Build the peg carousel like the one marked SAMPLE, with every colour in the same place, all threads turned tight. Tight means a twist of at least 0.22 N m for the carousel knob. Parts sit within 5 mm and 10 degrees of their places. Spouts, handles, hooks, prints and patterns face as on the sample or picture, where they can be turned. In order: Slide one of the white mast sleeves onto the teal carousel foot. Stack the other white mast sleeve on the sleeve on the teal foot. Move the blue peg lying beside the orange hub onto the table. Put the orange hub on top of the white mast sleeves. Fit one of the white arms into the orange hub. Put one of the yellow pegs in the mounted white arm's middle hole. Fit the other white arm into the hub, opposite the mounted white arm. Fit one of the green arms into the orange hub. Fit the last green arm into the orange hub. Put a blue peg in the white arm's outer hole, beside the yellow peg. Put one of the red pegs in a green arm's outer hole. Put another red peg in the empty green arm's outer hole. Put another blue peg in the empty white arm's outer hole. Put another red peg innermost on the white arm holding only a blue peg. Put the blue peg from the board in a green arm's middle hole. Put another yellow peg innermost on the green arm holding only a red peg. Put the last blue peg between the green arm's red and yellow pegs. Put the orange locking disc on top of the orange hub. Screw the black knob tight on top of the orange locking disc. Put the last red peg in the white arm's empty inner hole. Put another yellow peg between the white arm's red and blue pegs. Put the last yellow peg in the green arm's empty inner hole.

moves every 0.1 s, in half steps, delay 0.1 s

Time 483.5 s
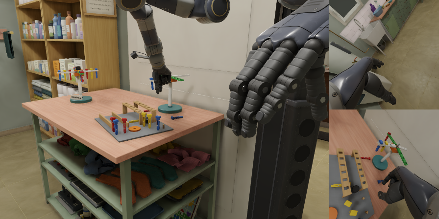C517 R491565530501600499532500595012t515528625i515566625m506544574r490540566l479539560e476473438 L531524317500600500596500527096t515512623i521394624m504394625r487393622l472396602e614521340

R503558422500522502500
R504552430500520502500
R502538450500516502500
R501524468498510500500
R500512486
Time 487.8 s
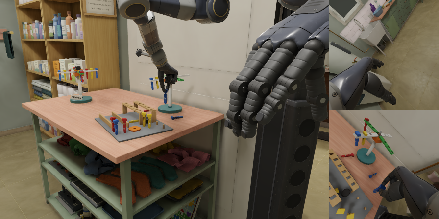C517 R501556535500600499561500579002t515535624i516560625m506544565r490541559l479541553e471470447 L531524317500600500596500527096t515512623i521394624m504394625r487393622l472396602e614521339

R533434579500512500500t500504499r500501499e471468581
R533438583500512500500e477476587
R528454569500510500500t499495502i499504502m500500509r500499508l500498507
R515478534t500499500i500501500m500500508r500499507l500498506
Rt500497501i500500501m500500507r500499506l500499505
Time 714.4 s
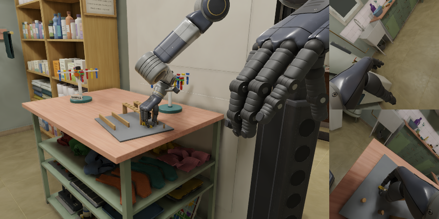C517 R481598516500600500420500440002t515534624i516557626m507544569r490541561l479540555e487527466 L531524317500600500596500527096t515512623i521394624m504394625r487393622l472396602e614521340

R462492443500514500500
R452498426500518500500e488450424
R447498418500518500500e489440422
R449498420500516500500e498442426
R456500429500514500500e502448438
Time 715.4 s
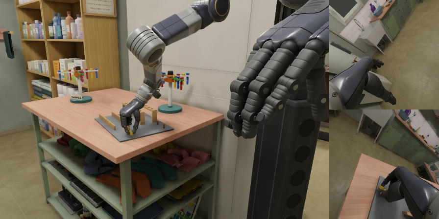C517 R462597488500600500409500458002t515534624i516557626m507544568r490541561l479540555e484507439 L531524317500600500596500527096t515512623i521394624m504394625r487393622l472396602e614521340

hold
Rt501505499i500497499
hold
hold
R500500504
hold
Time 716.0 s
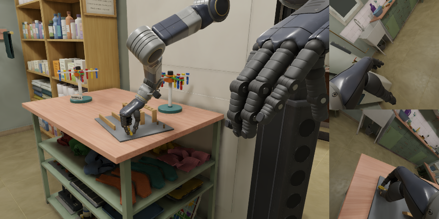C517 R462597489500600500409500458002t515534624i516558626m507544568r490541561l479540555e484508439 L531524317500600500596500527096t515512623i521394624m504394625r487393622l472396602e614521340

hold
hold
R502506502
R502512500
R502514500502500502500
R502514502
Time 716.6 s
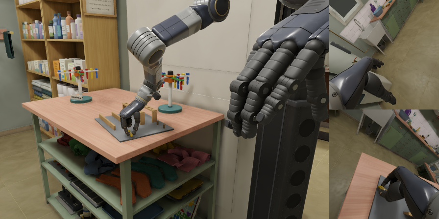C517 R462599488500600500409500458002t515534624i516558626m507544568r490541561l479540555e485509439 L531524317500600500596500527096t515512623i521394624m504394625r487393622l472396602e614521340

hold
R500502502
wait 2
Rt501503499
Rt500501500i500499500
Rt500499500i500501500
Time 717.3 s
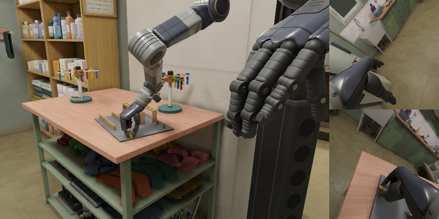C517 R462600489499600501409500458002t515534624i516558626m507544568r490541561l479540555e485509440 L531524317500600500596500527096t515512623i521394624m504394625r487393622l472396602e614521340

Rt500498500i500502500
Rt500497500i500503500
Rt500496500i499505500
Rt500492500i499510500m500500502r500500502l500500502
Rm500499503
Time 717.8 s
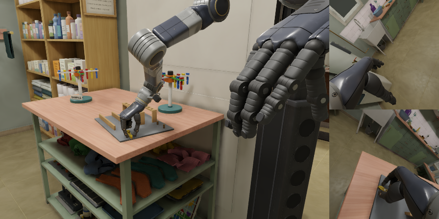C517 R462600489499600501409500458011t515528625i515565626m507544569r490541561l479540556e485509440 L531524317500600500596500527096t515512623i521394624m504394625r487393622l472396602e614521340

Rm500499504r500500502
Ri500501500m499500502r500500502l500500502
Rm499500502r500500502
Rm500501502r500500502
R502498502
R502486502r500499501l500499501
R500474502498500498500e492482498
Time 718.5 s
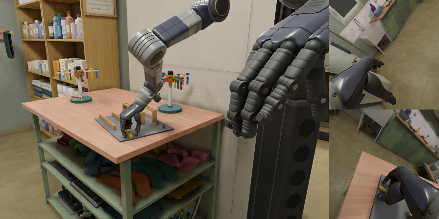C517 R462600489499600501409500458018t515524625i515570626m507544574r490541565l478540559e485509439 L531524317500600500596500527096t515512623i521394624m504394625r487393622l472396602e614521340

R496474510488500494500l501499501
R493480520478500491500
R489490526472500487500
R489496528469500485500
R489500530469498483500e471512581
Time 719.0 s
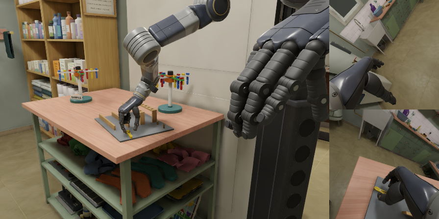C517 R460594492507598484409500458018t515524625i515570626m507544574r490540566l479539560e478509452 L531524317500600500596500527096t515512623i521394624m504394625r487393622l472396602e614521340

R489500530467498485500e473510585
R489500528467500485500e481512585
R491500528469500485500e489512582
R491500526472500487500
R491500524474500487500
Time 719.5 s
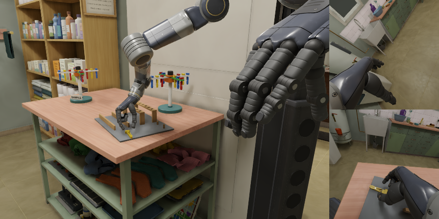C517 R458594499522587455410500457018t515524625i515570626m507544574r490540566l479539560e474513474 L531524317500600500596500527096t515512623i521394624m504394625r487393622l472396602e614521340

R495498518480500491500
R498498510488500494500
R500500504
hold
hold
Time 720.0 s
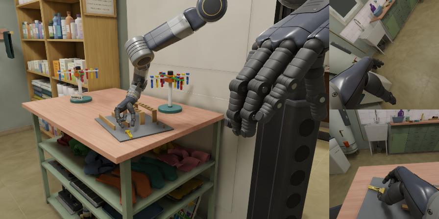C517 R457594501527579444410500456018t515524625i515570626m507544574r490540566l479539560e475514483 L531524317500600500596500527096t515512623i521394624m504394625r487393622l472396602e614521340

hold
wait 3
R500498500
hold
hold
R502500500
